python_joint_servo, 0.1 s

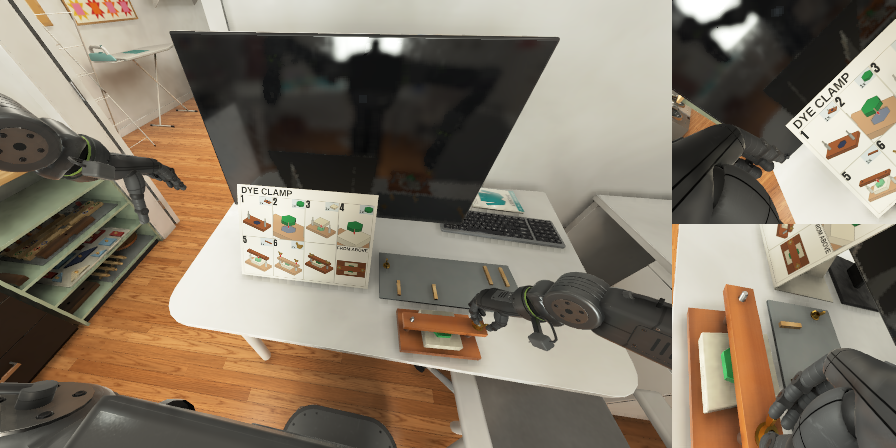R joints 90 80 -116 122 76 -44 -3, 385 -291 127, -16 -17 -97, 67 71 -23, 12, tips 13 27 105, 18 51 105, 3 52 105, -11 52 102, -23 54 92. L joints 32 118 -26 125 99 -50 26, 403 401 382, 0 0 -100, -100 0 0, 81, tips 13 10 103, 18 -89 104, 3 -90 105, -11 -90 102, -24 -88 86. Torso joints 741. Base. Camera 131 14 663, 69 12 -72, 17 -99 0
right.servo_j([1.563, 1.400, -2.023, 2.134, 1.335, -0.775, -0.044])
right.gripper.move(0.012)
right.move_thumb(0.013, 0.027, 0.105)
right.move_index(0.018, 0.051, 0.105)
right.move_middle(0.003, 0.052, 0.105)
right.move_ring(-0.011, 0.052, 0.102)
right.move_little(-0.023, 0.054, 0.092)
left.servo_j([0.555, 2.060, -0.448, 2.177, 1.732, -0.868, 0.455])
left.gripper.move(0.081)
left.move_thumb(0.013, 0.010, 0.103)
left.move_index(0.018, -0.089, 0.104)
left.move_middle(0.003, -0.090, 0.105)
left.move_ring(-0.011, -0.090, 0.102)
left.move_little(-0.024, -0.088, 0.086)
torso.move(0.741)
base.move(0.000, 0.000, 0.000)

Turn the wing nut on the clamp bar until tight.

right.servo_j([1.594, 1.324, -2.033, 1.976, 1.800, -0.914, -1.044])
right.move_thumb(0.013, 0.027, 0.104)
right.move_middle(0.003, 0.052, 0.106)
left.servo_j([0.556, 2.061, -0.452, 2.179, 1.730, -0.865, 0.457])
torso.move(0.742)
